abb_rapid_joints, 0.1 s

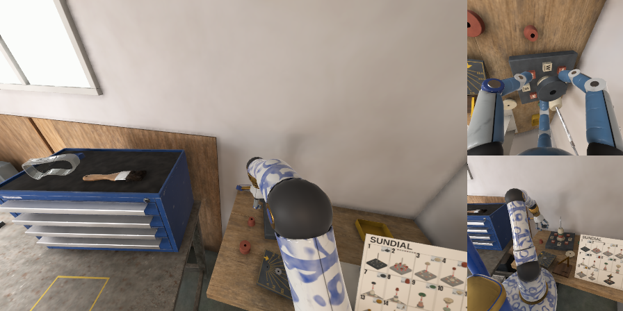R joints -39 30 -20 93 -7 46 50, 581 161 190, 30 -15 -94, 86 -37 34, 52, tips 0 -32 147, 30 16 147, -31 16 147. Torso joints 576. Base. Camera 27 172 772, 82 19 -53, 23 -97 0
MoveAbsJ [-38.7,29.7,-20.0,93.0,-7.0,45.8,50.1], vmax, fine, tool0;
g_MoveTo 51.9;
Set_thumb [0.0,-32.4,146.7];
Set_index [30.3,15.8,146.7];
Set_middle [-31.3,16.1,146.9];
Set_torso [575.6];
Set_base [0.0,0.0,0.0];

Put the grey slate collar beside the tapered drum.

MoveAbsJ [-43.8,36.8,-22.4,93.2,-6.2,42.4,63.8], vmax, fine, tool0;
g_MoveTo 37.4;
Set_thumb [0.0,-32.2,146.9];
Set_index [15.3,14.8,142.7];
Set_middle [-15.8,15.0,143.4];
Set_base [0.1,0.1,0.0];
